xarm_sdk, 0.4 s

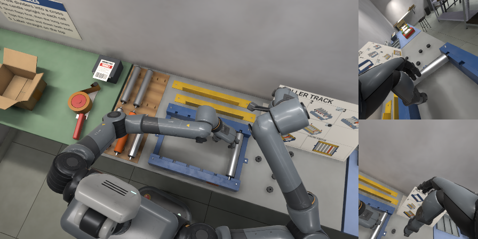R 551 -251 458, 0 0 -100, 100 0 0, 96, tips 17 -13 122, 29 106 123, 6 107 125, -18 107 121. L 497 -162 114, 1 0 -100, -16 99 0, 47, tips 17 -15 123, 26 -79 125, 6 -79 124, -13 -40 66. Base. Camera 124 -143 1221, 32 17 -93, 46 -89 -1
right.set_servo_cartesian([551.5, -251.4, 457.9, -180.0, -0.1, 90.0])
right.set_gripper_position(850)
right.move_thumb(16.8, -12.7, 121.9)
right.move_index(29.1, 105.9, 123.5)
right.move_middle(5.6, 107.0, 124.6)
right.move_ring(-18.0, 106.8, 121.1)
left.set_servo_cartesian([497.4, -162.5, 114.2, 179.9, 0.6, -170.6])
left.set_gripper_position(418)
left.move_thumb(16.7, -15.1, 123.3)
left.move_index(26.4, -78.7, 124.6)
left.move_middle(5.6, -78.8, 124.4)
left.move_ring(-13.1, -40.4, 66.4)
base.move(0.0, 0.0, 0.0)

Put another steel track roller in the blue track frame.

right.set_servo_cartesian([551.6, -251.2, 458.0, -180.0, 0.0, 90.0])
left.set_servo_cartesian([509.2, -56.6, 114.0, 179.7, 0.3, -170.7])
left.set_gripper_position(421)
left.move_thumb(16.8, -14.8, 123.3)
left.move_index(26.0, -78.3, 124.6)
left.move_middle(5.6, -78.2, 124.5)
left.move_ring(-13.2, -40.7, 66.5)
